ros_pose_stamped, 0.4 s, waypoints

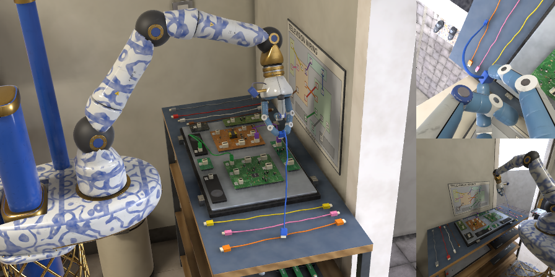R 577 -84 269, -1 -43 -90, 1 90 -43, 23, tips 0 28 102, 14 4 150, -15 4 150. Base. Camera 119 -1454 1053, 15 86 -49, 98 -21 -6
pose: {position: {x: 0.5767, y: -0.0844, z: 0.2687}, orientation: {x: -0.006, y: -0.975, z: 0.221, w: 0.002}}
gripper: {position: 0.0232}
thumb: {thumb_x: 0.0000, thumb_y: 0.0284, thumb_z: 0.1023}
index: {index_x: 0.0143, index_y: 0.0044, index_z: 0.1497}
middle: {middle_x: -0.0148, middle_y: 0.0045, middle_z: 0.1499}
base: {forward: 0.0000, left: 0.0000, turn_left: 0.000}

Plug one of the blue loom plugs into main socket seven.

pose: {position: {x: 0.6127, y: 0.0492, z: 0.1779}, orientation: {x: -0.004, y: -0.930, z: 0.368, w: 0.000}}
gripper: {position: 0.0094}
thumb: {thumb_x: 0.0000, thumb_y: 0.0285, thumb_z: 0.1023}
index: {index_x: 0.0017, index_y: 0.0020, index_z: 0.1448}
middle: {middle_x: -0.0015, middle_y: 0.0026, middle_z: 0.1450}
